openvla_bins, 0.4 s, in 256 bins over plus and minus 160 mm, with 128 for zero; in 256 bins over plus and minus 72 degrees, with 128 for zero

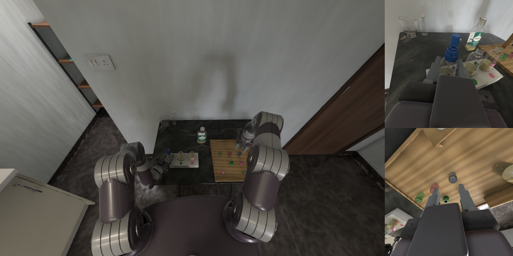R 345 149 919, -1 66 76, 93 28 -23, 48. L -160 189 897, 41 -55 73, 91 32 -27, 39. Base. Head -6 49. Camera 892, 0 -66 -75

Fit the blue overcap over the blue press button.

140 144 147 128 130 130 130 128 128 128 128 128 128 1 128 128 128 128 128
